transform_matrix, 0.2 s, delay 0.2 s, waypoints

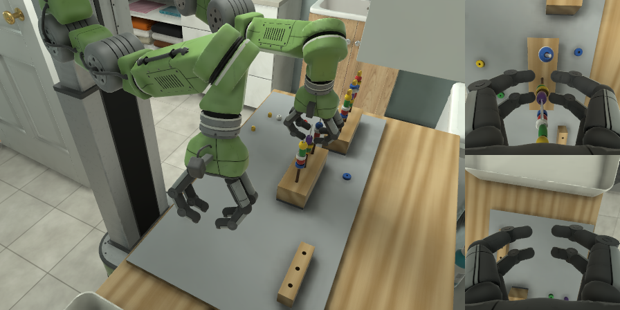R 513 -387 208, 6 -33 -94, -98 -18 0, 24, tips 18 -21 130, 18 20 131, -18 20 130, -18 -20 130. L 568 -7 145, 0 17 -98, 100 0 0, 20, tips 18 18 131, 18 -18 131, -18 -18 131, -18 17 130. Base. Camera 713 -689 649, -36 68 -64, 88 47 0
right matrix: 0.166 -0.984 0.059 0.513 -0.926 -0.176 -0.333 -0.387 0.338 0.001 -0.941 0.208; gripper: 0.024; thumb: 0.018 -0.021 0.130; index: 0.018 0.020 0.131; middle: -0.018 0.020 0.130; ring: -0.018 -0.020 0.130
left matrix: -0.001 1.000 -0.001 0.568 0.985 0.001 0.174 -0.007 0.174 -0.001 -0.985 0.145; gripper: 0.020; thumb: 0.018 0.018 0.131; index: 0.018 -0.018 0.131; middle: -0.018 -0.018 0.131; ring: -0.018 0.017 0.130
base: 0.000 0.000 0.000

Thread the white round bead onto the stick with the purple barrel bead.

right matrix: 0.165 -0.984 0.059 0.513 -0.926 -0.176 -0.333 -0.387 0.338 0.001 -0.941 0.208; index: 0.018 0.020 0.130
left matrix: -0.001 1.000 -0.001 0.568 0.985 0.001 0.174 -0.007 0.174 -0.001 -0.985 0.165; gripper: 0.024; thumb: 0.018 0.021 0.131; index: 0.018 -0.021 0.131; middle: -0.018 -0.021 0.131; ring: -0.018 0.020 0.130
base: 0.000 0.001 0.000
